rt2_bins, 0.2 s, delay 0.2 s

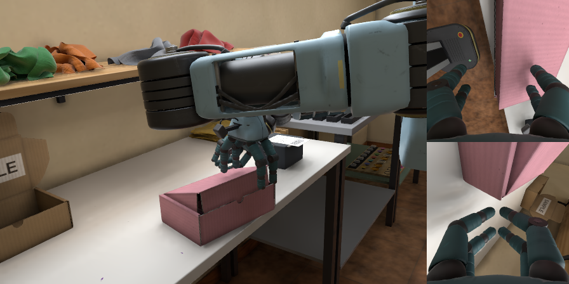R 595 -98 71, 43 72 -55, -3 62 79, 6, tips 19 -12 130, 19 10 130, -19 8 130, -19 -11 130. L 431 17 119, 4 -1 -100, 98 -19 4, 96, tips 19 57 131, 19 -55 132, -19 -55 132, -19 57 131. Base. Camera 7 653 428, 60 -74 -30, -79 -62 -5

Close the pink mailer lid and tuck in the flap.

0 107 112 137 143 123 98 208 128 129 128 128 127 128 128 128 128 128 128 128 126 128 121 129 130 128 32 128 128 128 128 128 128 128 128 128 128 128 128 128 128 128
